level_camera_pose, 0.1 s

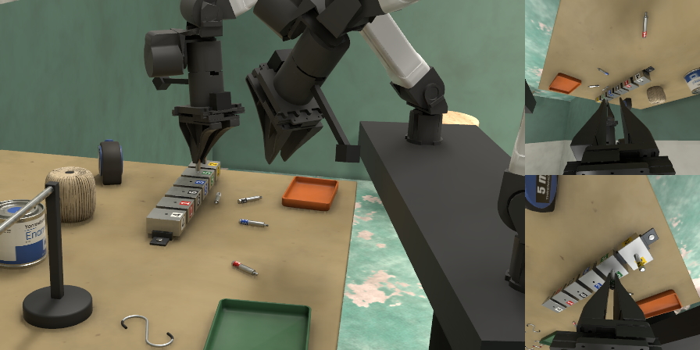R -94 402 1271, 10 99 -13, 80 0 60, 7. L 36 317 1025, -37 78 51, -81 0 -59, 24. Camera 461, 1 32 95, 100 -4 0
R476600568510599487580500560007 L509579506463578551419500441024

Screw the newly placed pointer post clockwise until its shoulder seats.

R477600568505599484594500533000
